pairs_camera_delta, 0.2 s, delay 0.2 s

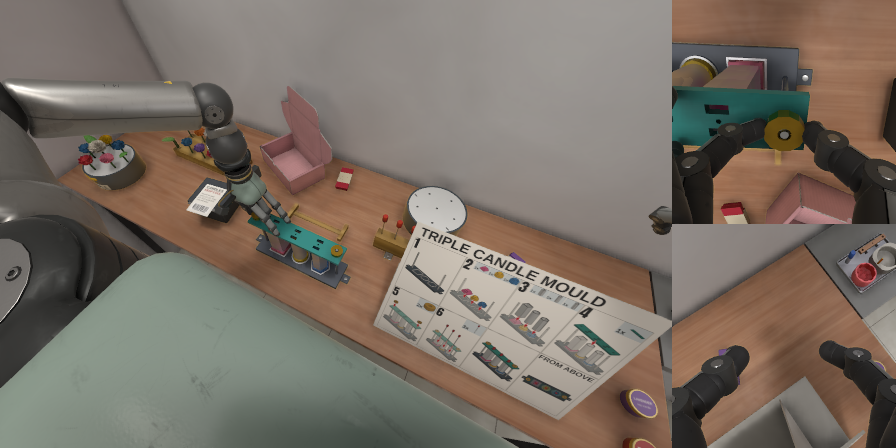R 594 32 459, 53 23 82, 52 67 -52, 52, tips 0 -36 145, 23 103 129, 0 34 146, -23 103 129. L -215 -28 736, 1 56 83, -87 -40 28, 23, tips 0 22 144, 23 -82 143, 0 -19 146, -23 -85 142. Base. Head 29 56. Camera 1534, 0 -55 -83

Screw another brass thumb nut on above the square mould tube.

R: position x=+1 y=+1 z=+0 rotation rx=+0.1 ry=-0.1 rz=+0.1 grip=+1 thumb thumb_x=+0 thumb_y=+0 thumb_z=+0 index index_x=+0 index_y=-1 index_z=+0 middle middle_x=+0 middle_y=+0 middle_z=+0 ring ring_x=+0 ring_y=-1 ring_z=+0 | L: position x=+0 y=+0 z=+0 rotation rx=+0.3 ry=+27.7 rz=+41.3 grip=-14 thumb thumb_x=+0 thumb_y=-31 thumb_z=-15 index index_x=+0 index_y=+3 index_z=+2 middle middle_x=+0 middle_y=+44 middle_z=-28 ring ring_x=+0 ring_y=+2 ring_z=+1 | base forward=+0 left=+0 turn_left=+0.0 | head pan=-0.1 tilt=+0.0
